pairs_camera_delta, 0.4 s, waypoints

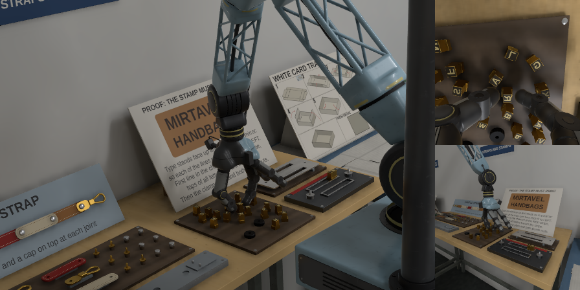R 55 143 1836, 10 92 38, 77 -32 55, 21, tips 0 -23 176, 30 125 157, 0 21 178, -30 125 157. Base. Camera 809, -6 -93 -35

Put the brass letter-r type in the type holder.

position x=+0 y=+0 z=+0 grip=-12 thumb thumb_x=+0 thumb_y=+5 thumb_z=+0 index index_x=+0 index_y=+0 index_z=+0 middle middle_x=+0 middle_y=-7 middle_z=+0 ring ring_x=+0 ring_y=+1 ring_z=+0 | base forward=+0 left=+0 turn_left=+0.0
